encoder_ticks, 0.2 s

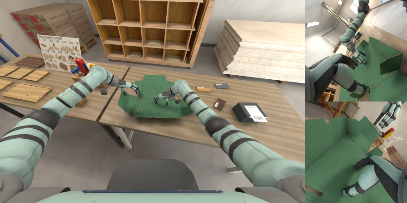R joints 47 14 -25 57 86 -83 -33, 545 -63 18, -1 0 -100, 23 97 0, 65, tips 13 1 104, 18 78 106, 3 78 105. L joints 49 44 -39 80 118 -74 -39, 531 135 140, 12 -19 -98, -9 98 -20, 61, tips 13 -1 105, 18 -74 105, 3 -75 105. Torso joints 334. Base. Head 0 49. Camera 95 3 607, 62 0 -78, 0 -100 0
2580,2212,1766,2694,3021,1108,1668,65,13,1,104,18,78,106,3,78,105,2611,2544,1605,2961,3395,1203,1607,61,13,-1,105,18,-74,105,3,-75,105,334,0,0,2048,2049,2605

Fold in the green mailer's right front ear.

2569,2234,1767,2754,3023,1090,1721,60,13,5,105,18,75,105,3,76,105,2653,2492,1543,2957,3306,1249,1739,60,13,-3,104,18,-75,105,4,-76,105,334,0,0,2048,2049,2605
